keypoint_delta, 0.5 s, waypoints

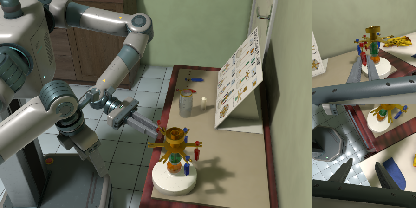R -191 743 664, 14 98 15, 69 1 -72, 75. L -18 846 891, 83 21 -51, -52 0 -85, 17. Camera 988, -1 63 78, 100 2 0

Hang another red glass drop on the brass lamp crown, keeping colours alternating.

R500500500 L508500487503499504498499496
